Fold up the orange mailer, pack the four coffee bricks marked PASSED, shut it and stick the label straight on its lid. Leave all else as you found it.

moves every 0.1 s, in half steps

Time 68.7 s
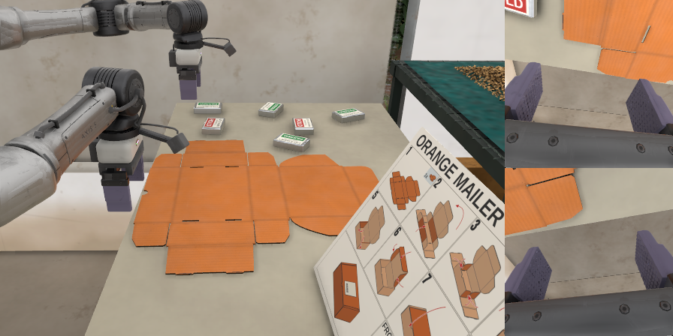C527 R447604428500600500501500400094e419567352 L462594540500600500501500400094e400558593

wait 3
Re500496500 Le500496500
R500502500e497494500 L500502500e498492501
Re497490500 Le498488501
Re497490500 Le498486501
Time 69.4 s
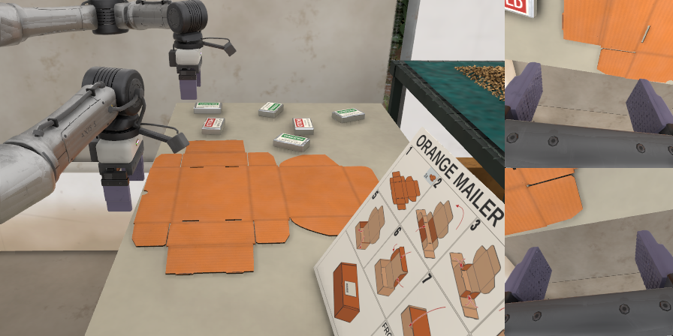C527 R447604428500600500501500400094e419566352 L462594540500600500501500400094e400556593

Re497490500 Le498486501
Re497486500 Le498484501
Re497484500 Le497482500
Re496484501 Le497480500
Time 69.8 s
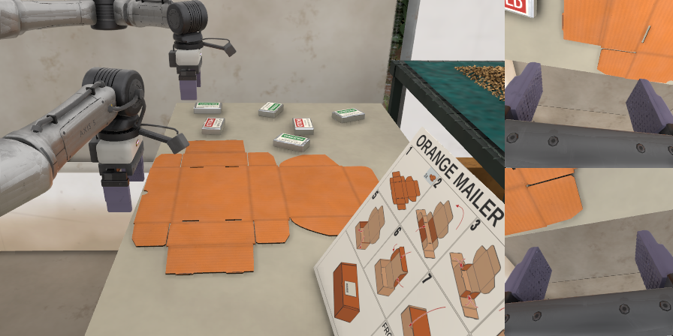C527 R447604428500600500501500400094e419564352 L462595540500600500501500400094e400553593

Re496480501 Le497476500
Re496480501 Le499476498
Re496480501 Le499478498
Re494480502 Le499476498
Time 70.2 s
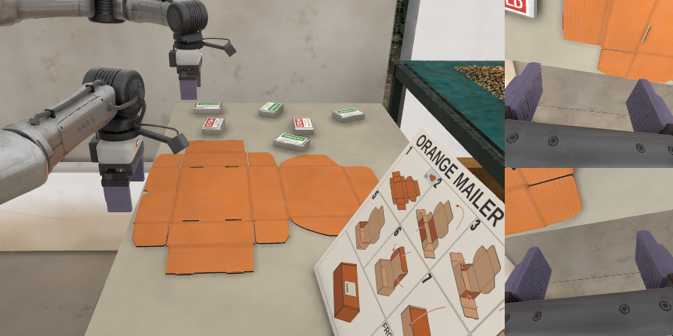C527 R447604428500600500501500400094e418560352 L462595540500600500501500400094e400549593

Re494478502 Le499474498
Re494478502 Le499472498
Re494478502 Le500474497
Re495478504 Le500474497
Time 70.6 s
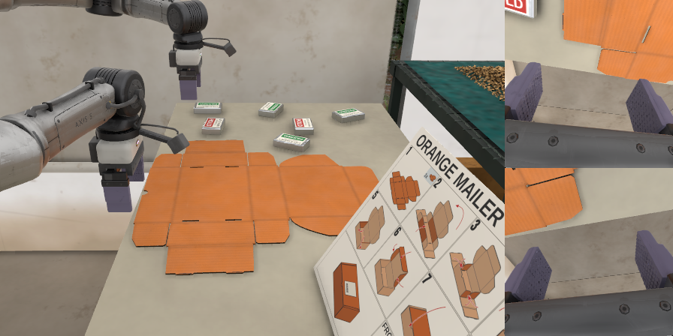C527 R447604428500600500501500400094e416555352 L462595540500600500501500400094e400543592

Re495478504 Le499476496
Re495476504 Le499476496
Re495476504 Le499474496
Re495476504 Le499474496
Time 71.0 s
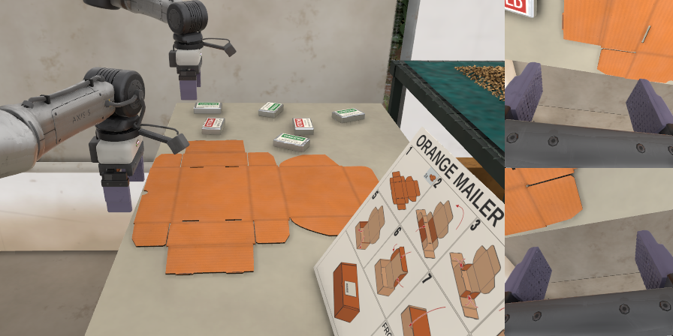C527 R447604428500600500501500400094e415550353 L462595540500600500501500400094e400538592

Re494478505 Le501474494
Re494476505 Le501472494
Re495474506 Le501472494
Re495474506 Le501474494
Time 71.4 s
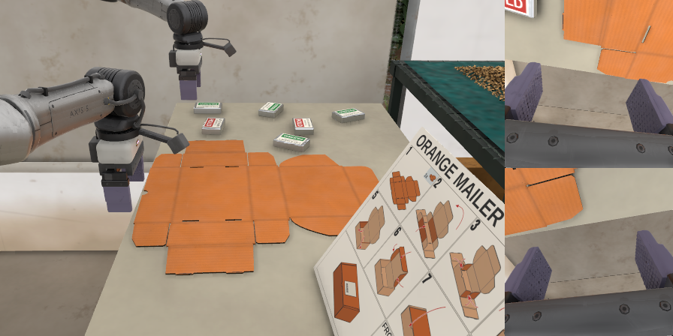C527 R447604428500600500501500400094e414545354 L462595540500600500501500400094e400532590

Re495474506 Le502474493
Re495478506 Le502476493
Re496482505 L500498500e501480494
R500498500e496484505 Le499484496
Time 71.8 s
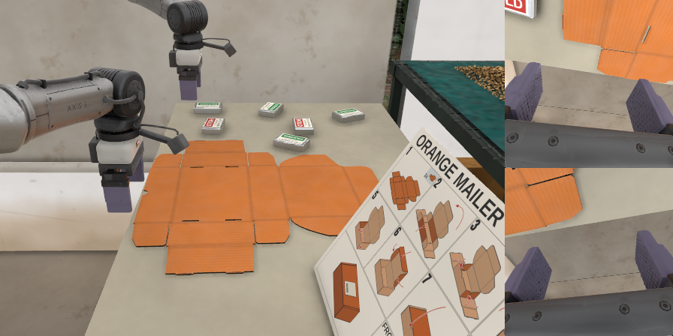C527 R446604428500600500501500400094e413541356 L462595540500600500501500400094e400528589

Re498488504
Re497490502 Le500490497
hold
Re498492501 Le502492499
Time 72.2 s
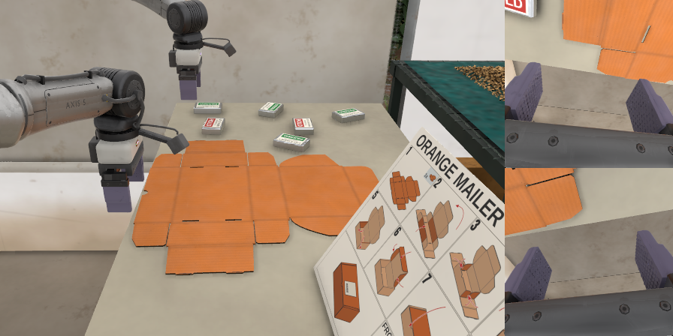C527 R446604428500600500501500400094e413539356 L462594540500600500501500400094e400526588

R500498500
hold
hold
hold
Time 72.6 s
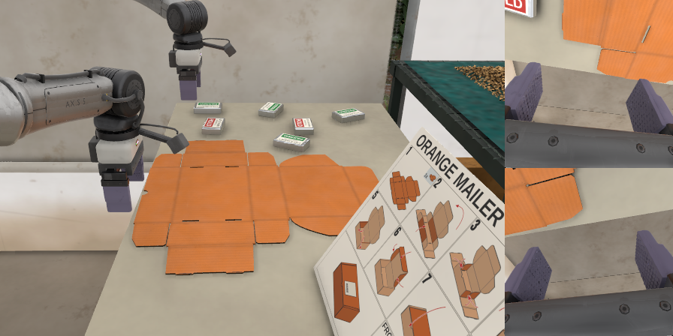C527 R446604428500600500501500400094e413538356 L462595540500600500501500400094e400525588

hold
B501500500
B508500504
B522500510
B539500517
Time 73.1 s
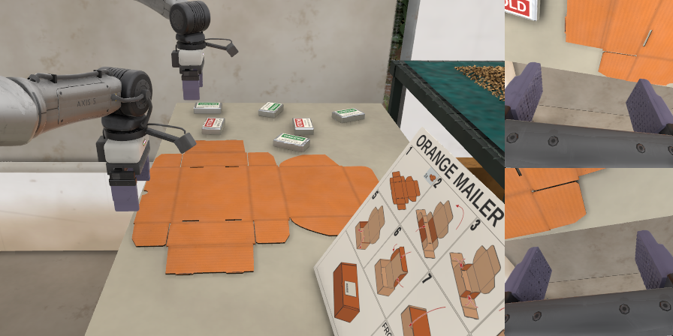C527 R449604429500600500502500400094e418538357 L463595541500600500502500400094e402525589

B552499521
B559498525
B561498526
B557497525
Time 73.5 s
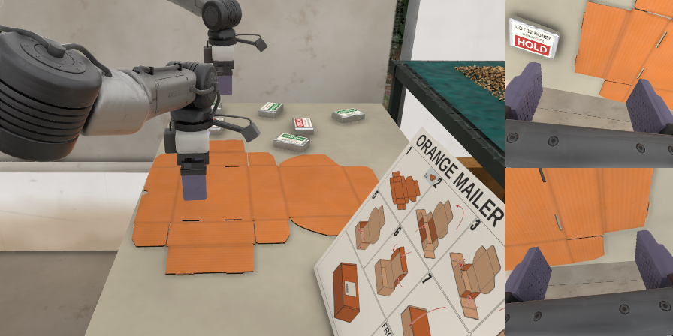C527 R478604439500600500510500400094e447538363 L484594551500600500510500400094e416525593

B548496521
B535496515
B519498508
hold
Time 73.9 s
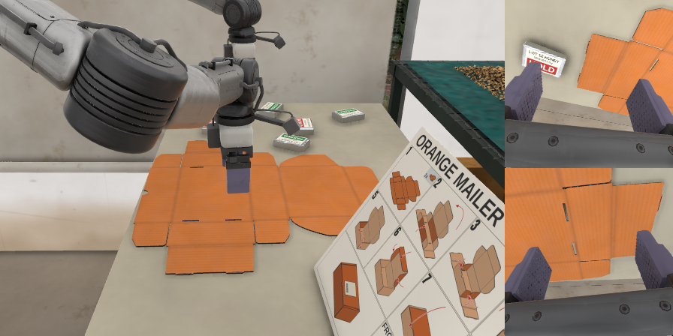C527 R493603443500600500514500401094e467538368 L494594556500600500514500401094e426525596

hold
hold
hold
hold
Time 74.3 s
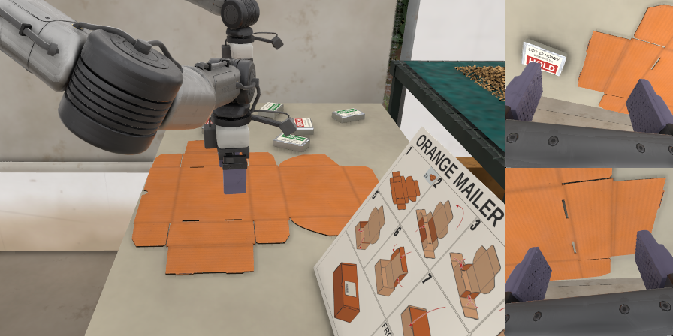C527 R491604443500600500514500401094e467538368 L492595556500600500514500401094e425525596

hold
hold
hold
R494502499500500500468 L494504495500500500468
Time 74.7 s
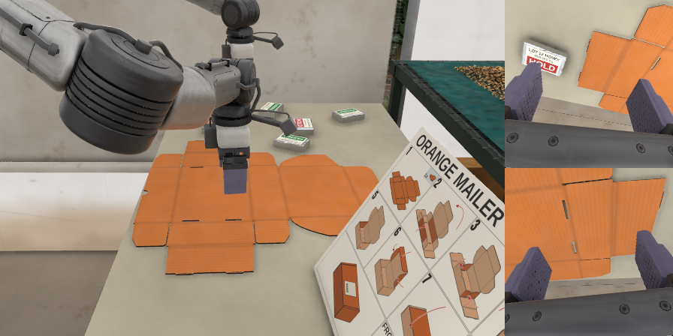C527 R491604443500600500514500401094e467538368 L493594556500600500514500401094e425525596

R460514493503504500500 L455522471497500500500
R418530485503508500500 L412546444497502500500
R391540480506510501500 L385560427496502501500
R390540481506510501500 L384560425494502499500
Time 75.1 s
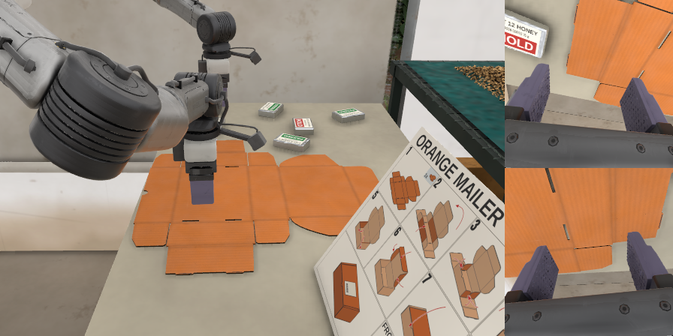C527 R475610440500600503508503400072e461542362 L475604544500600498513498401074e420529598

R398536483506510501500e459528466 L388556427494502499500e470532503
R399538484506510501500e460526471 L389556429494502499500
R409546484506510501500 L395562432494502499500
R427556488 L405568439496502501500
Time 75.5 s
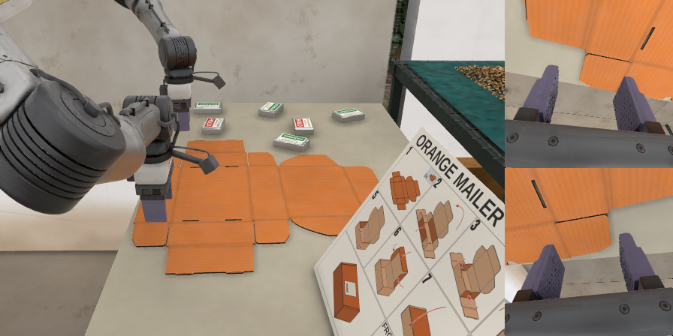C527 R456618437500600506501506400062e453548356 L453616530501600494511494401062e414537598

R458564492501504502500 L438578459496502501500
R484566499 L471582479
R498544501 L494556495
hold
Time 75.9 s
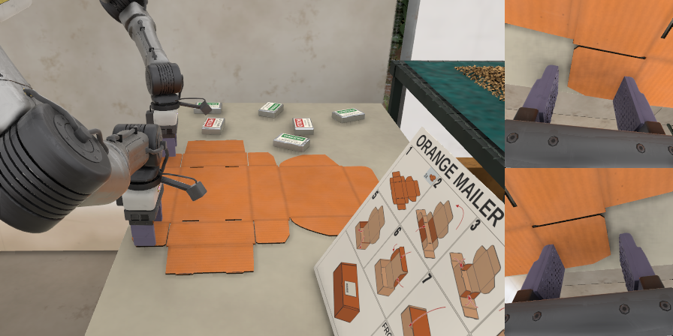C527 R452629437500600507500507400062e448555357 L447629526501600493511493401062e412546593

hold
hold
R502500499 L501500502
R502504499 L500504500
R502518499 L500518500
